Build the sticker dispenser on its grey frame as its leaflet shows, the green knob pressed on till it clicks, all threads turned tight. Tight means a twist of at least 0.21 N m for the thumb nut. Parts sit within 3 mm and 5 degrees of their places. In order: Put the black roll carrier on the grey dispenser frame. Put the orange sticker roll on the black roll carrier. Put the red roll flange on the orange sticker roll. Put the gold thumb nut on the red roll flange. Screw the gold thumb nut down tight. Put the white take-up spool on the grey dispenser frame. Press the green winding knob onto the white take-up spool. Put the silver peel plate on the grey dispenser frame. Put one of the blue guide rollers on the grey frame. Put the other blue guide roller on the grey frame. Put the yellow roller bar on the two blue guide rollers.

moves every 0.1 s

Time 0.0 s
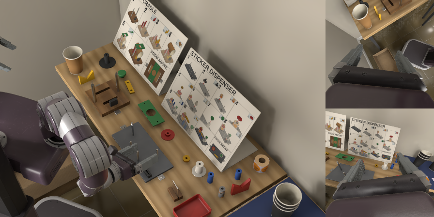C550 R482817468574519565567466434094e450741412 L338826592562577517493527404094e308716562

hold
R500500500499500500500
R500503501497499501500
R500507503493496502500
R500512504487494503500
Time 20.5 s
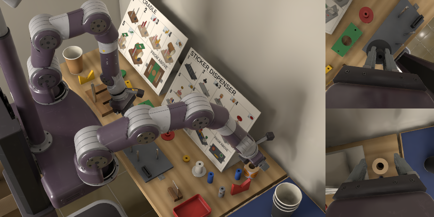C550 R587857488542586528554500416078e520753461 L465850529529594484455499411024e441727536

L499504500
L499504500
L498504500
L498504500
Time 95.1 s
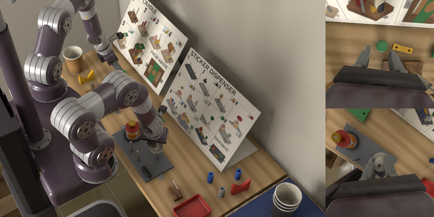C550 R490849503507594533598500478029e466732463 L444862616531594515543500410052e418742587

hold
hold
hold
hold
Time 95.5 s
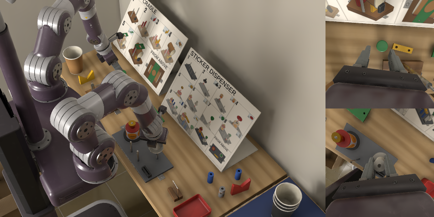C550 R490849503507594533598500478029e466732463 L443862616531594515543500410052e418742587

Re502498502
hold
hold
hold
hold
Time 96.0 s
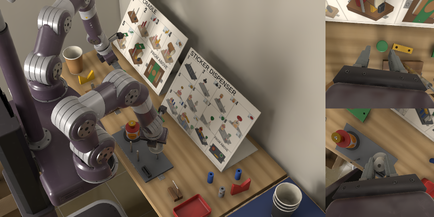C550 R490849503507594533598500478029e466732463 L443862616531594515543500410052e418742588

R500501498
R501503498501500499500
R502504498
R501504498500500499500
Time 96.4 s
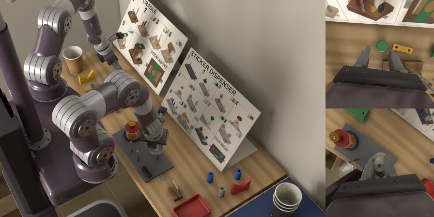C550 R491851503508594534598500478029e467733463 L443862616531594515543500410052e418742588

R500503499
R500503499
R500504499
R500504499
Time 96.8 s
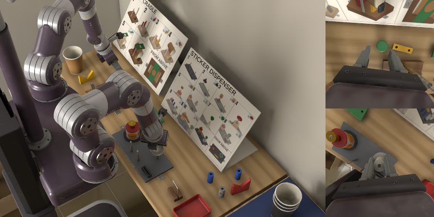C550 R491853503508594533598499479029e468734465 L443862616531594515543500410052e418742588

R500503498
R500503498
R499504499
R499504499
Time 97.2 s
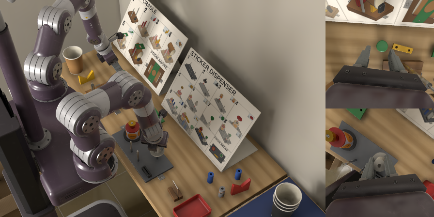C550 R491855503508594533598499479029e469736466 L443862616531594515543500410052e418742588

R500503499
hold
hold
R500508498
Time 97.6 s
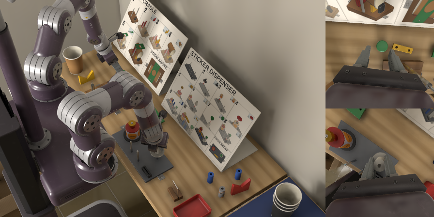C550 R491856503508594534598499479029e469737466 L443862616531594515543500410052e418742588

R500517498
R500521499
R500521499
R500518498
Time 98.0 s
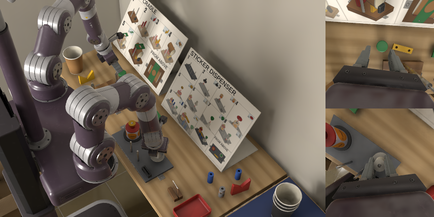C550 R491865503508594533598500479029e473744470 L444862616531594515543500410052e418742588

R499512498
R499506499
hold
hold
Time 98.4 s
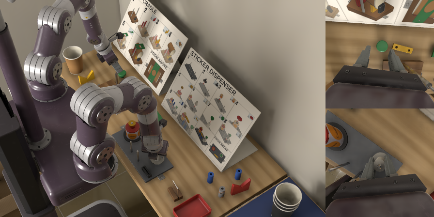C550 R491868503508594533598499479029e474747471 L443862616531594515543500410052e418742588

hold
R500499499500500500515
hold
hold
hold
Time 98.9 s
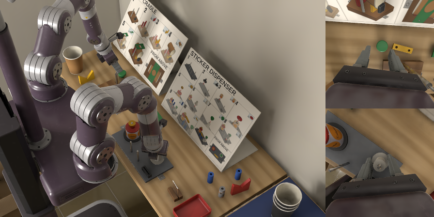C550 R491868503508594533598499479044e474747471 L443862616531594515543500410052e418742588

R499495497 L501502498
R499488494 L504509496
R498480492 L507516496
R498473490 L508521498
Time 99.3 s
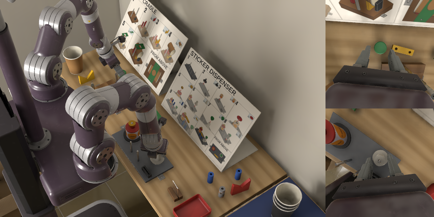C550 R491863501508594533598499479044e473742469 L445867615531594514543500410052e419746588

R498473490 L508520500
R498479492 L506517501
R498486494 L504511501
L502505500
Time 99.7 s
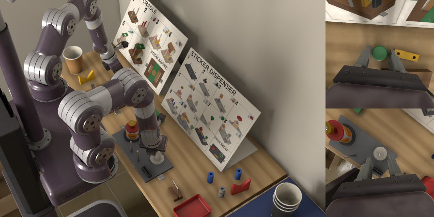C550 R490854498508594533598499478044e472733466 L448874616531594515543500410052e422754589

hold
L500499500
R500499499
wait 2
L500498499500500500460
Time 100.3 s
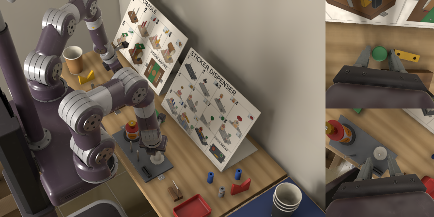C550 R490854498508594533598499479044e472733466 L448875616531594515543500410052e422754589

L500498499500500500460
L500499499500500500460
L500499499500500500490
R500495495500501500500 L499493498500501500490
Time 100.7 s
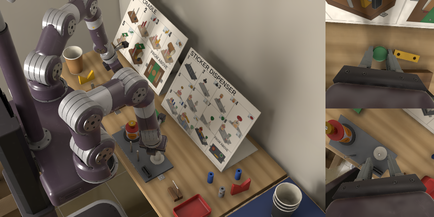C550 R490854498508594533598499479044e472733466 L448875616531594515543500410038e422754589

R501487489500503500500 L499481498500502500490
R505481478501506500516 L500467498501504500500
R510479466501509500500 L500455498500506500500
R514479459500511500500 L500449497500509500500
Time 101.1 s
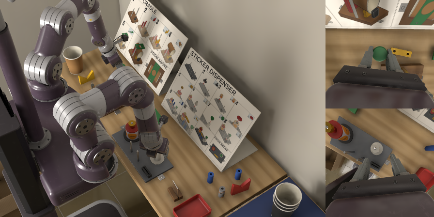C550 R492847489511594533596499470060e471726459 L448862616532594514538501407038e421742587

R517482456499513500500 L500447497500510500500
R518484455499514500500 L503454490499511500500
R518485454500514500500 L508466477499511500500
R518485453499514500500 L513479464499512500500
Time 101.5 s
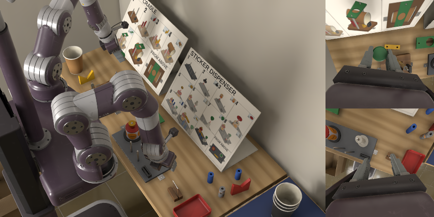C550 R499840472516594531589500454060e474718447 L449844614533594509525501403038e419725582

R519486453499515500500 L516490453499513500500
R519486453499516500500 L518497448499513500500
R518485453499515500500 L518500446500513500500
R518485453499514500500 L518500447500513500500
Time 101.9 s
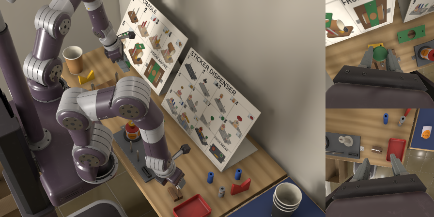C550 R508833450523594526575500434060e477712436 L457841592534594502505501400038e426720572

R519486452499514501500 L518500446499513500500
R519487453499513500500 L518500446499514500500
R519490455499512500500 L518499447499514499500
R517496463500510500500 L518499448499513499500
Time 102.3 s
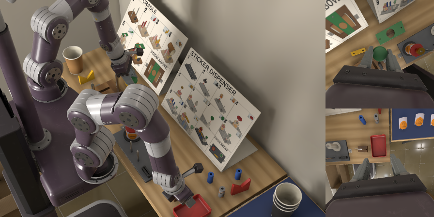C550 R515828432527594522563500422060e481707425 L464841572534594497487501401038e432719559

R514504476500507500500 L517500447499513500500e519499472
R509507488 L517500447499514500500
L517500448499514499500
R500500499 L517500448499513499500
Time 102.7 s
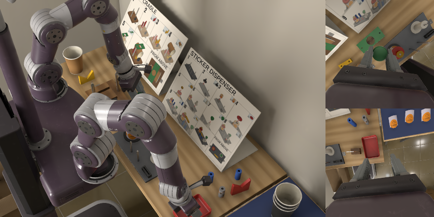C550 R520830423528594520556501417060e484709421 L473841547532594489466501406038e440719546

Re506497499 L517499448499513500500
Re505498499 L516499447499512500500
L517500447499512500500
L518500448499512499500
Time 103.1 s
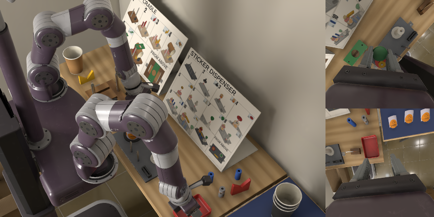C550 R520829423528594520556500417060e486709420 L481841524529594484449501414038e446719531

L517502449498511499500
L515508451498510500500
L513517456499510500500
L511523468500508499500
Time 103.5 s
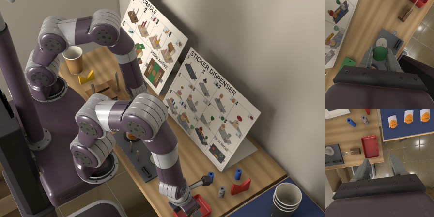C550 R520829423528594520556500417060e485709420 L488845504526594479437500423038e452724518

L505525483499505499500
L501518494
L499509499
L498503500500501500500
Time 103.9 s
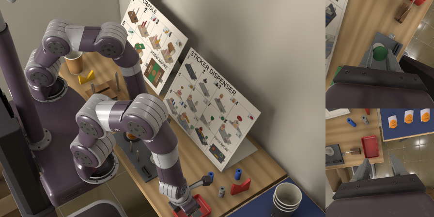C550 R520829423528594520556500417060e485709420 L490853499526594477433500425038e455732515

hold
hold
hold
hold
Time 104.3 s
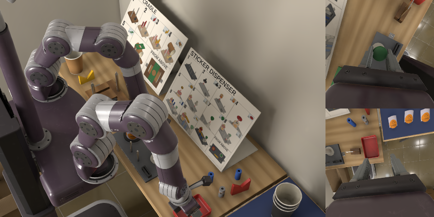C550 R520829423528594520556500417060e485709420 L489853499525594477433500426038e456732515

L499499501
R498499501
R498499502
R498499502
hold
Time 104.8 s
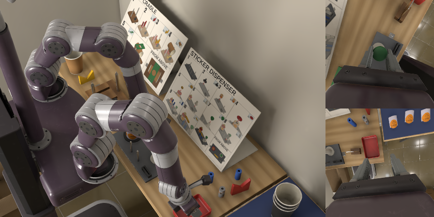C550 R520829423528594520556500417060e485709421 L489853499525594477433500426038e456732515

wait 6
L498500501
L498500502
hold
hold
hold
L498500500
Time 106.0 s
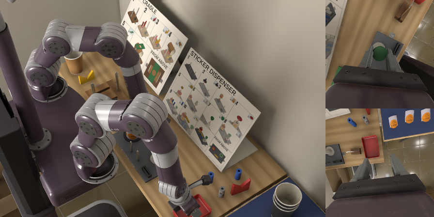C550 R520829423528594520556500417060e485709421 L489853500525594477433500426038e456732515

L498503500
L499504501
L499505501
L499504501
